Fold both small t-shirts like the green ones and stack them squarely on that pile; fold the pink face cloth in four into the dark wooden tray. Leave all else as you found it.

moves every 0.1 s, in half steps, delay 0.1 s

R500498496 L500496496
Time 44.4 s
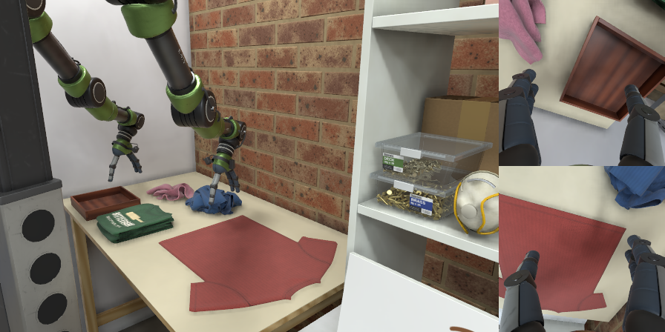C516 R475616564500600500553500585126t500425646i512574647m488574647e461531501 L366616630500600500447500415126t500575645i512426647m488426647e361525567

B500499495
B499497482
B497493465
B495490450
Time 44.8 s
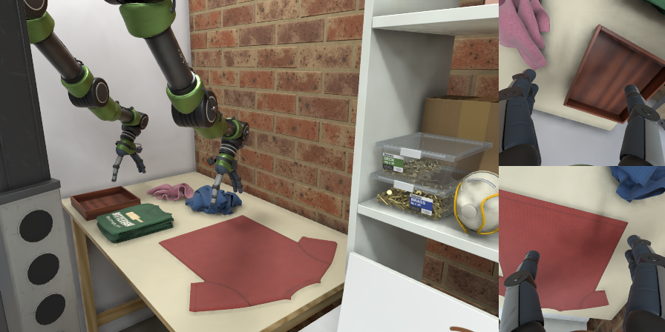C516 R479616560500600499556500583126t500425646i512574647m488574647e462531498 L372616631500600499444500417126t500575645i512426647m488426647e364525567

B494488440
B494488435
B495488436
B496489443
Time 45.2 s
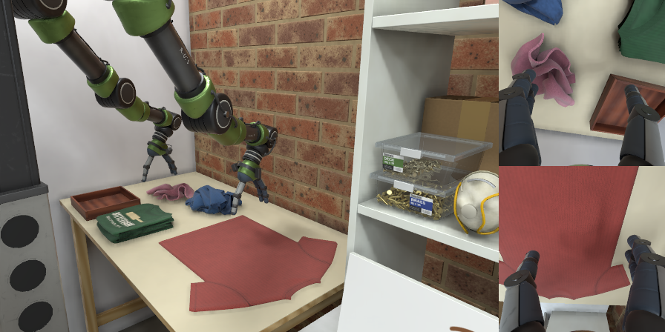C516 R501616535500600500570500571126t500425646i512574647m488574647e471531480 L408615624500600500430500429126t500575645i512426647m488426647e386525564

B496492455
B497495471
B499498488
hold
